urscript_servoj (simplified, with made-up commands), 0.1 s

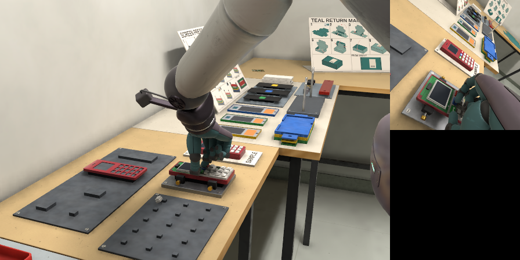R joints -54 67 -60 109 28 38 82, 471 -54 29, 1 -1 -100, -4 -100 1, 8, tips 17 30 107, 18 63 108, 6 44 69, -10 40 61, -22 40 55. Torso joints 684. Base. Camera 195 695 385, 35 -88 -31, -93 -37 1
servoj([-0.9408, 1.1607, -1.0398, 1.9072, 0.4803, 0.6581, 1.4310])
rq_move(233)
set_thumb([0.017, 0.030, 0.107])
set_index([0.018, 0.063, 0.108])
set_middle([0.006, 0.044, 0.069])
set_ring([-0.010, 0.040, 0.061])
set_little([-0.022, 0.040, 0.055])
set_torso([0.684])
set_base([0.000, 0.000, 0.0000])

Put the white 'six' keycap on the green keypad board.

servoj([-0.9452, 1.1540, -1.0464, 1.9089, 0.4761, 0.6644, 1.4299])
set_thumb([0.017, 0.031, 0.106])
set_middle([0.006, 0.044, 0.073])
set_ring([-0.010, 0.040, 0.065])
set_little([-0.021, 0.040, 0.058])
